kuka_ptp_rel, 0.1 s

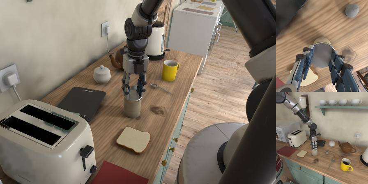R joints -9 46 98 0 35 9, 522 80 115, 0 0 -100, 0 -100 0, 47. Torso joints 193. Camera -114 351 587, 75 -34 -57, -37 -93 7

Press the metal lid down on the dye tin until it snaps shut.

PTP_REL {A1 0.00, A2 -0.16, A3 0.10, A4 0.00, A5 0.05, A6 0.00}
GRIP(45.9)
